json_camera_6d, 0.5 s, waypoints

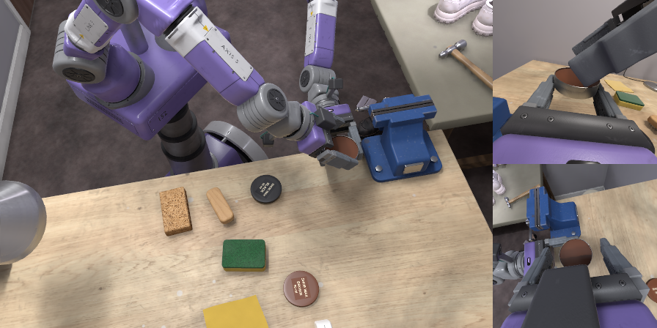R 200 -44 870, 77 24 59, 14 84 -53, 94. L 207 -18 918, 14 84 -52, -99 17 1, 71. Camera 920, -10 -52 -85
{"right": {"position": [0.200, -0.044, 0.870], "rotation": [0.624, -0.487, -0.610, 0.140, 0.839, -0.527], "gripper": 0.094}, "left": {"position": [0.207, -0.018, 0.918], "rotation": [-0.102, -0.515, -0.851, -0.985, 0.171, 0.015], "gripper": 0.071}}

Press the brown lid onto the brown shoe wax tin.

{"right": {"position": [0.158, 0.034, 0.825], "rotation": [0.626, -0.486, -0.611, 0.138, 0.839, -0.526], "gripper": 0.094}, "left": {"position": [0.207, -0.019, 0.918], "rotation": [-0.102, -0.515, -0.851, -0.985, 0.172, 0.015], "gripper": 0.061}}
